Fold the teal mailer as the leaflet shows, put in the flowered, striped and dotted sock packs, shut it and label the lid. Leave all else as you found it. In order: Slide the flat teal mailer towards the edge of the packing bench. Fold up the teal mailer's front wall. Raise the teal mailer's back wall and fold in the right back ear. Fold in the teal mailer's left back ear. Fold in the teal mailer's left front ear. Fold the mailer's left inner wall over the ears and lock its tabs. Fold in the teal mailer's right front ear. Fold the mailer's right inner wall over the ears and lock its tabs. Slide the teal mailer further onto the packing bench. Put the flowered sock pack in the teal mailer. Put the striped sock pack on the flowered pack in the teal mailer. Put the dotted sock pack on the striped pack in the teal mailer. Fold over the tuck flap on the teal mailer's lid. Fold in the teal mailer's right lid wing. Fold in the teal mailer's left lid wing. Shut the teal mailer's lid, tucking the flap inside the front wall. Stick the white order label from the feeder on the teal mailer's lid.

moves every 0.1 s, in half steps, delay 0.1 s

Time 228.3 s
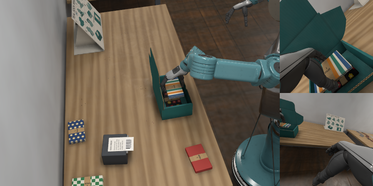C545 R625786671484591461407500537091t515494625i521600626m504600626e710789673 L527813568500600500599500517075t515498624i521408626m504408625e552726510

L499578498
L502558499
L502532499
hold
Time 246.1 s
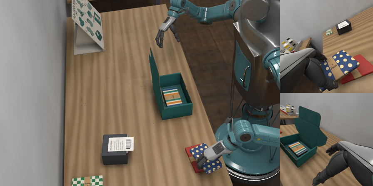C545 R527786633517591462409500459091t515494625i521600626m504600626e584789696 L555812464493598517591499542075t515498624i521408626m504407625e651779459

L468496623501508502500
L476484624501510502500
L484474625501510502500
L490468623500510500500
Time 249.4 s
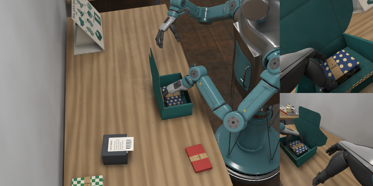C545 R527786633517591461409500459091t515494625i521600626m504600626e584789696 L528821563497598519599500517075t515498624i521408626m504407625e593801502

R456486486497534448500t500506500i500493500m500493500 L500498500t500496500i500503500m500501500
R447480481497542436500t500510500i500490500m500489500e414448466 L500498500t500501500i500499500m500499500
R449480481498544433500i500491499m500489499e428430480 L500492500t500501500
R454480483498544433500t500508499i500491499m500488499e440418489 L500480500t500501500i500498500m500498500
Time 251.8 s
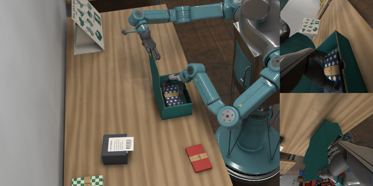C545 R504768585517500401550586509047t515516625i521577625m504578625e547761659 L527818569477596481567501425087t515505624i520402625m504402625e583788495

hold
Lt501499501
hold
Lt501498501i503501501
R497500502
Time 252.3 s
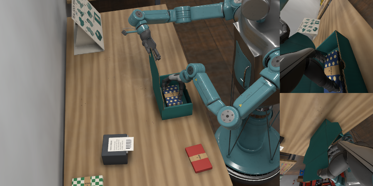C545 R504768585517500401550586509047t515516625i521577625m504578625e547761659 L527818569477595481567501426087t515504625i520403625m504402625e583788495

Li504500501
hold
Lt501499500i502500500
L503512500498500497500t500495501i501503500m500502500
Lt500491501i500507501m500504500
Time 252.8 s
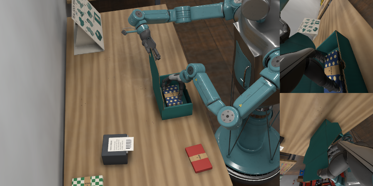C545 R504768585517500401550586509047t515516625i521577625m504578625e547761659 L527818569477595481567502425087t515504625i521401626m504402625e583788495

R500500500499500508500t500506500i500494500m500495500 L502512499t501488501i500508501
R506500501496500527500t500512500i500489500m500489500e510508535 Lt501490501
R512502503491500550500t500505500i500495500m500495500 Lt502495501i500506501m501500500
R519504505488500568500t501511498i500493499m500497500 Lt502499500i501504500m500499500
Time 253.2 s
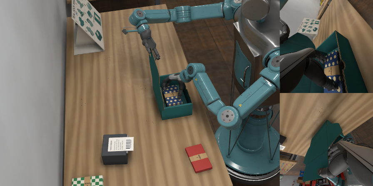C545 R504767585517500401539592507033t516522625i521571626m504571625e549763665 L528818569477595481566501425078t513498625i520404625m504406625e583788495

R525506506487500580500t502527492i500483495m500492498 Lt502501500i501501500m500498500
R528510506484500586500t502541483i500473490m501486495 Lt502502499
R528518506484500589500t501538482i500474490m501487495 Lt502503500i501500501
R525526506484500592500t498526488i500479492m500492497 Lm500499500
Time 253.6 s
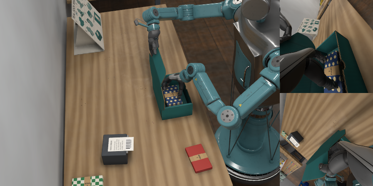C545 R510769586517500401483598497006t523541620i520563624m504560622e558772681 L528818569477595481566501425079t513498625i520404625m504404625e583788495

R521532507484498586500t495513495i501484495m500499501 Lt502503500i501500500
R514542504487498577500t493505499i501490498m500502503 Lt501502500m500499500
R505538503491500556500t492500501i501495499m500504503 Lt501502500
R501526502494500528500t491499501i501496499m500502502
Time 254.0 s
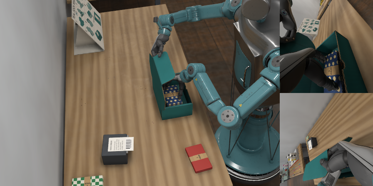C545 R514775587517500401431572488000t525543620i520558624m505558622e570781690 L528818569477595481566501425082t514501625i520404625m504404625e583788495

Rt491498501i501498500m500502501
Rt491496502i501501501
Rt491495502i500502501m500502501
R496510498502498496500t494497501 Li501500500
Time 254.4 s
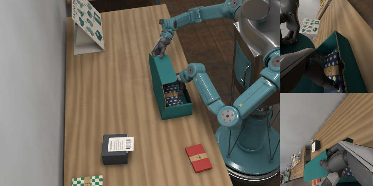C545 R515776587517500401426566487005t524539622i521558625m505560624e571782690 L528818569477595481566501425084t514502625i520403625m504403625e583788495

R496526498503498482500t499502499i500500499m500499500e493496498
R496546498507500467500t502503498m500499499
R493560498508500455500t501503498i500502500m500500499
R490562497509500447500t500504499i500503501m500502500
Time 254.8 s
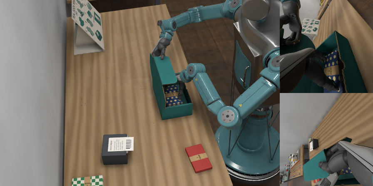C545 R515780587517500401433574489010t525534623i521558624m505560624e570782690 L528818569477595481566501425084t514502625i520403625m504403625e583788495

R486560496509498444500t499504498i500503500m500504500
R483554495510498446500t497500499i500507501m500507501
R482544497511500450500t493491500i500513501m500512501
R489530499509500457500t490482500i500518501m500516501
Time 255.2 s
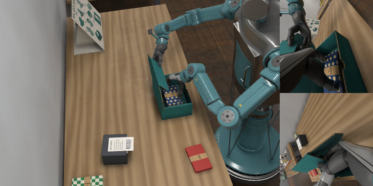C545 R512792586518499402468595494020t524529623i521563625m505566624e565782683 L528818569477595481566501425084t514502625i520403625m504403625e583788495

R510496503504500473500t490478500i500517501m500515501
R529462505t492482499i500511500
R527436504503500490500t495488499
R514426502503500485500t498494499
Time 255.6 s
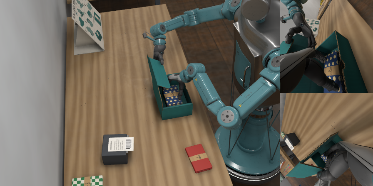C545 R514791587517500401483598497059t513507624i521581626m504581625e564781683 L528818569477595481566501425084t514502625i520403625m504403625e583788495

R496428498504500479500t500499500
R482438507504500476500t504506501
R471462556t504508502
R467484606500498503500t503507501
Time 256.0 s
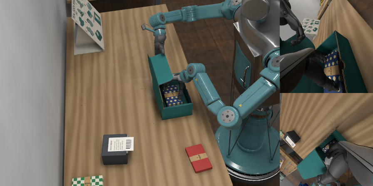C545 R514775589517500401498600500063t513505623i521583625m504583625e559772682 L528818569477595481566501425084t514502625i520403625m504403625e583788495

R468496597500488526500
R471496554502478544500t501502500
R473496524502472554500
R475496520502472554500e494488499
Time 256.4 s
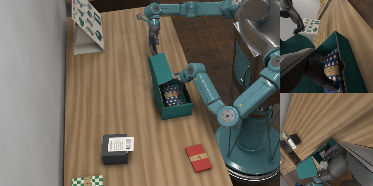C545 R508773605526505404477597499058t515510624i521583625m504583625e561770686 L528818569477595481566501425084t514502625i520403625m504403625e583788495

R476494521502472554500
R477492519502472554500
R478490517502472554500
R479490519502472554500
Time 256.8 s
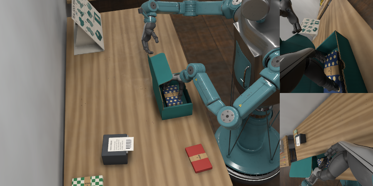C545 R504773610541520411442581492057t515510624i521583625m504583625e560768686 L528818569477595481566501425084t514502625i520403625m504403625e583788495

R484488518502472554500
R487486516504472553500
R487484516502474554500
R480488513504476553500
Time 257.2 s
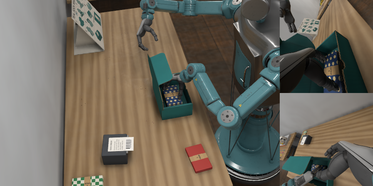C545 R501770614546539421418554479057t515510624i521583625m504583625e560768686 L528818569477595481566501425084t514502625i520403625m504403625e583788495

R451502503506484546500
R419518488507492538500
R415542473508498532500
R433558467508500532500
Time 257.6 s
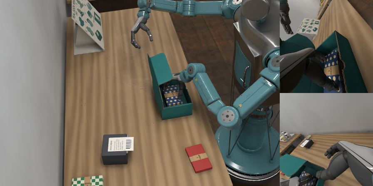C545 R489772614539556427408527472057t515510624i521583625m504583625e555767679 L528818569477595481566501425084t514502625i520403625m504403625e583788495

R470574462508500532500
R500582459508500529500e522546508
R516578462507500528500e529546518
R522564470506500523500
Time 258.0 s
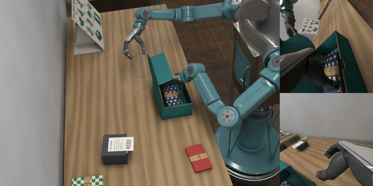C545 R484788606526567431404508472057t515510624i521583625m504583625e558775678 L528818569477595481566501425084t514502625i520403625m504403625e583788495

R541540488503500513500
R564516503
R572504501
R570500485
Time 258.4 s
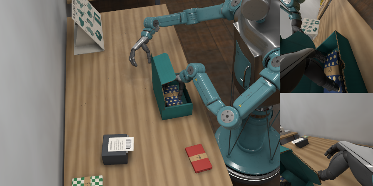C545 R494795604519571432404500473056t515511624i521583625m504583625e566780686 L528818569477595481566501425084t514502625i520403625m504403625e583788495

R559500465500500500500
R551500452
R538500442t503496501
R522500447t504496501
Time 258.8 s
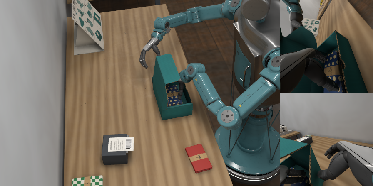C545 R506795597519571432404499473054t513513624i521583625m504583625e568782687 L528818569477595481566501425084t514502625i520403625m504403625e583788495

R499498493499500498500t504496500
R476496547t504498500
R450492568
R434488558
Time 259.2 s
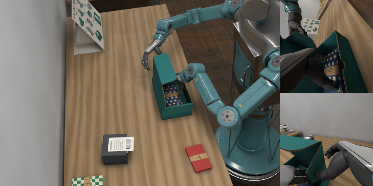C545 R504794599519571432404500473059t516509625i521583625m504583625e568781688 L528818569477595481566501425084t514502625i520403625m504403625e583788495

R449492533t500501500
Rt498502500
R497502502
hold
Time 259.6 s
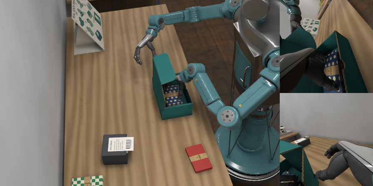C545 R496792605520570432404500473058t516510625i521583625m504583625e566779687 L528818569477595481566501425084t514502625i520403625m504403625e583788495

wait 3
R499502498
hold
R499502498
hold
hold
R511500545510490510500 L505464493511486488500t501501500i501500501m500499500
R529500587519480518500 L512422483523474481500t501503500i501498501m500498500
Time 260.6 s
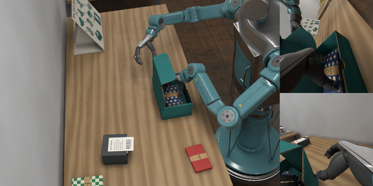C545 R497793605519571432404500472057t515510625i521583625m504583625e567779689 L528818569478596482567501426084t514502625i520403625m504403625e583788495

R561500592525476521500 L518410455531470481500t501505499i500496500m500496500
R589506564526474523500e565462576 L527438422531470481500m500496500
R615512532529472523500 L529466395531468481500i500498500
R630516509529472523500 L530484387531468481500
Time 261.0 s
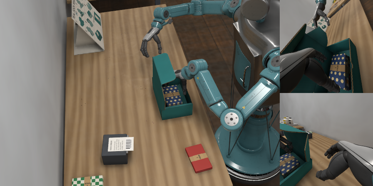C545 R508793621517583447410492458057t515510625i521583625m504583625e576774700 L532803560492600497580505440091t515506624i521400625m504400625e586785488

R628518485527472524500 L530492384529470479500t500501500
R611518460527472524500 L530494384529470479500e596480416
R565516418529472523500 L529494382531470481500
R519512380529472523500 L522494386529470482500
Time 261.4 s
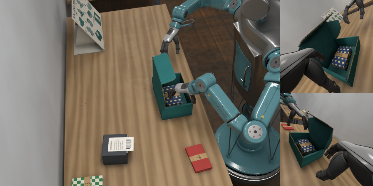C545 R534798618508595471424487436057t515510625i521583625m504583625e584770707 L540800534505597522593503463094t515508624i521399626m504399625e610782466

R494510361526472523500 L478492405526476487500
R491510364526474523500 L432488424523482494500
R493510373526476523500 L405484435522484498500
R492512381523476523500 L399484437522482498500
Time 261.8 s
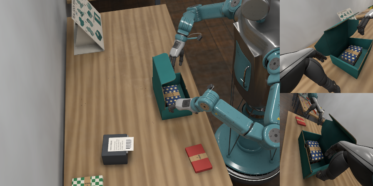C545 R534800592495599491440490421057t515510625i521583625m504583625e562781678 L533798516507591541598501479094t515508624i521399626m504399625e613779463

R489530399521478519500 L396486450522482498500
R483550421519480518500 L391490466522484498500
R481562444518482516500 L390492488519484498500
R482566461514484514500 L397494505519484498500
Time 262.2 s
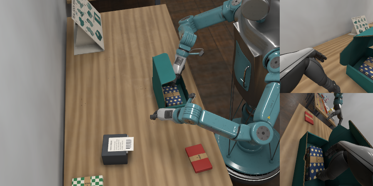C545 R531806574483599503452495412057t515510625i521583625m504583625e556783662 L514795507504584555599502490094t515508624i521399626m504399625e603780468

R487560477512486511500e501510482 L421498532519484498500
R494550489507490509500 L449502558517484499500
R499530498505494506500 L478506569516486500500
R502518503i501501500 L504506566513488500500
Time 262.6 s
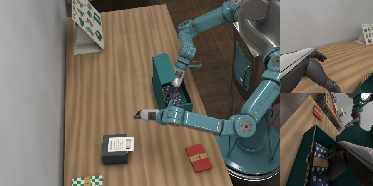C545 R528817568473596510462499407057t515510625i520581625m504583625e555785657 L496794515498574567600501503094t515508624i521399626m504399625e590781479

L535508544
Ri502502501 L560506527503498500500
L567504526
Ri503503501 L561504538
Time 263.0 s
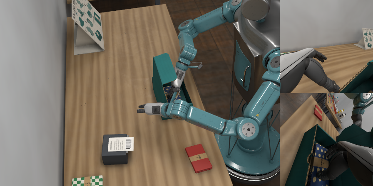C545 R528817568472595510463499407057t515510624i520581625m504583625e555785657 L503795523495571570600500507093t515507624i521399626m504399625e596785477

L547502552
L533502561t503504500e508510501
L514502566t504504499
Rt501501500i503504501 L503502562t504504499
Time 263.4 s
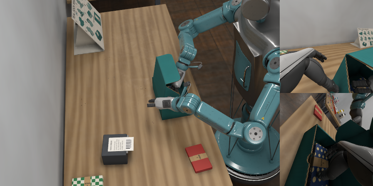C545 R528817568472595509463498407057t515510625i520581625m504583625e555785657 L513795535495571570600501507093t513507624i521399626m504399625e602789476

L498500540t504502500
Ri503505501 L497500515t504501500
Ri503505500 Lt503500500
hold
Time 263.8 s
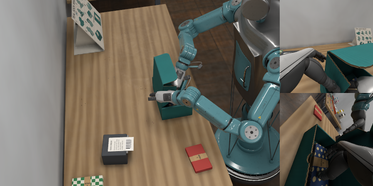C545 R527817568471595509463498407056t515511625i521581626m504583625e556785657 L513795541495571570600500506096t516510624i521399626m504399625e600790478

Ri503506500 Lt502499500
R499500498500500500500
Rt500501500 Lt502498501
Rt499500500 Lt501498501
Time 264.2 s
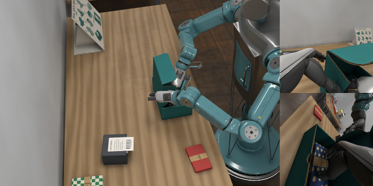C545 R527817568471595509463497407058t516511624i523586626m504583625e555785657 L513795541495571571600500506096t516510624i521399626m504399625e600790478

Ri499499500
Ri498498500
Ri498497499 Lt500498501
Rt500496500i498500499m500504500 L500502497t500497501i500499500m500502500
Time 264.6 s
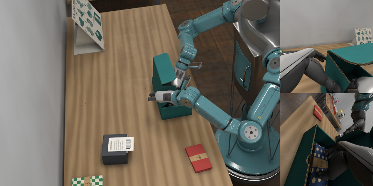C545 R527817568471595509463497407058t515511624i522586626m504583625e555785657 L513795541495571571600500506095t516509624i521399626m504399625e600790478

Rt500492500i499507500m500508500 L502496470t499491500i500505500m500508500
R501496502500502497500i500507500 L503490439t499489500i500509500m500510500
R511464517493510485500i500504500 L492482429m500505500
R523428535481518477500 L480476439t500498499i500504498m500504500
